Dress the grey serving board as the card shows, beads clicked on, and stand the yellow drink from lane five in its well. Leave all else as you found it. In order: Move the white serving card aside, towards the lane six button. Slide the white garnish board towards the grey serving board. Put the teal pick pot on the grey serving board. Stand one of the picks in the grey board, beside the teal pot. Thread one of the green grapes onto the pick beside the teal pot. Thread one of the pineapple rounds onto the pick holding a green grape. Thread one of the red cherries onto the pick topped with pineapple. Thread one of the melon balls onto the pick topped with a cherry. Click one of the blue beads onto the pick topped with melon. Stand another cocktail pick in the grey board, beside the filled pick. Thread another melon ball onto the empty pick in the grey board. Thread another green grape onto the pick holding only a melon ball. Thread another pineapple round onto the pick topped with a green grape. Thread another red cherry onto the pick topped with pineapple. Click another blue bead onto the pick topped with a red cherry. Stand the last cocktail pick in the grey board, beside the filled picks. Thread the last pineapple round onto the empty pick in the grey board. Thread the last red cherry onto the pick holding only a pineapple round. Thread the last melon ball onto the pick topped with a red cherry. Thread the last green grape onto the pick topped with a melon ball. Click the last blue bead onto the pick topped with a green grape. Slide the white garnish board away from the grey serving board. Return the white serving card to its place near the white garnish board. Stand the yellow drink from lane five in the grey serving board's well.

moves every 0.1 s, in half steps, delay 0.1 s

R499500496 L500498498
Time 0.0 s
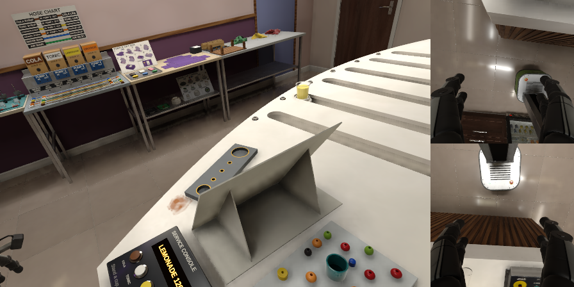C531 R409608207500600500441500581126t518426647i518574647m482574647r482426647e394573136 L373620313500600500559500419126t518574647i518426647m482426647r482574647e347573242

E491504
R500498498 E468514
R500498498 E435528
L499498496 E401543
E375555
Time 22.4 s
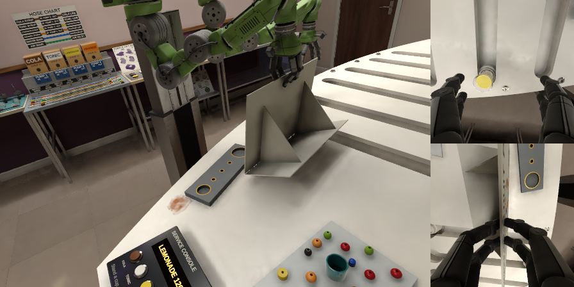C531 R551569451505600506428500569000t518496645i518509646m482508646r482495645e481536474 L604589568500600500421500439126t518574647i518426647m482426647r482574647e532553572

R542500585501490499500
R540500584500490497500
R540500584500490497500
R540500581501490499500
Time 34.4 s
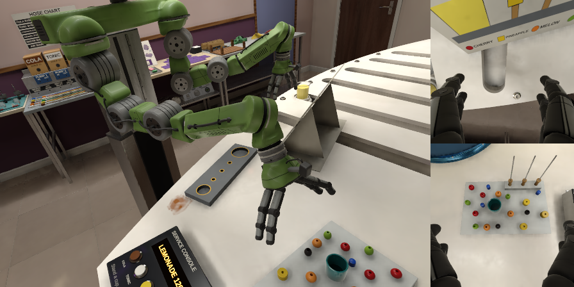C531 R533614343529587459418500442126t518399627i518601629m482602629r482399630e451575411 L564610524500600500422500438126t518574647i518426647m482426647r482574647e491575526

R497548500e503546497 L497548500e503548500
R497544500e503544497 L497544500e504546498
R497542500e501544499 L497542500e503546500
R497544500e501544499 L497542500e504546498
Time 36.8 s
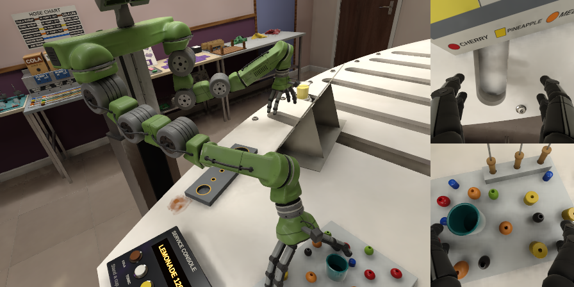C531 R536643329520586453408500461126t518402629i518599631m482599630r482401631e461583402 L564626525500600500422500438126t518574647i518426647m482426647r482574647e492591526

hold
R493532502
hold
Rr500501501
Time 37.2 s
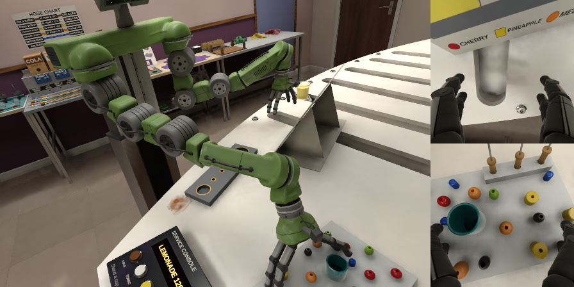C531 R537643329520586454408500461126t518402629i518599631m482600630r482401630e461583402 L564626525500600500422500438126t518574647i518426647m482426647r482574647e492591526

hold
R489532509m500498501
R485530516
R481530521501498501500m500498501
R478528526
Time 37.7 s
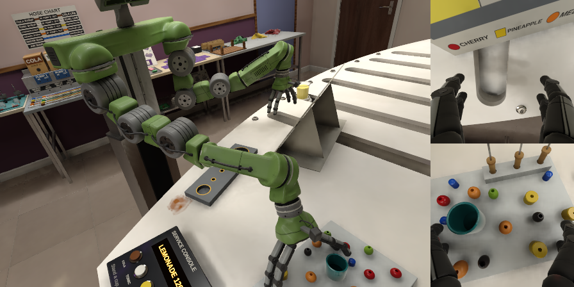C531 R536643330520586453408500461126t518402629i518599631m482599631r482400630e459586403 L564626524500600500422500438126t518574647i518426647m482426647r482574647e492591526

R473528532503498500500r500503502
R469526537503498500500
R465526541503496500500
R464526543r500503502
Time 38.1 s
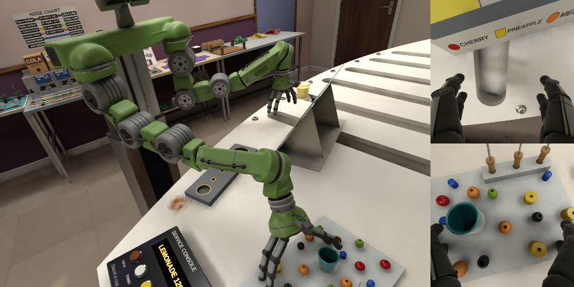C531 R532643335520586454409500459126t518402629i518599631m482598631r482400630e456592407 L564626524500600500422500438126t518574647i518426647m482426647r482574647e492591526

R462528547503496500500r500503502
R458526551503496500500r500504502
R453526560503496500500
R449526564501496501500m500499501
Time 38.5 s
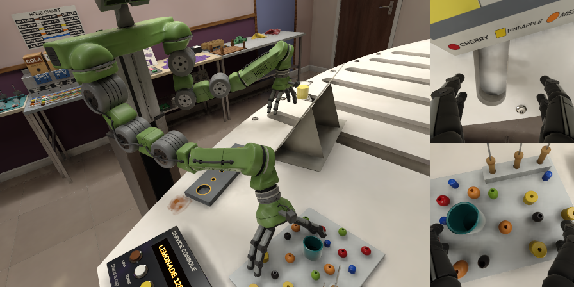C531 R525643344522586454410500456126t518402629i518599631m482599631r482401631e446603415 L564626524500600500422500438126t518574647i518426647m482426647r482574647e492591526

R447526566501496501500
R449526564501494501500m500499501
R449524564503494503500
R449524564503494503500m500497502r500501501
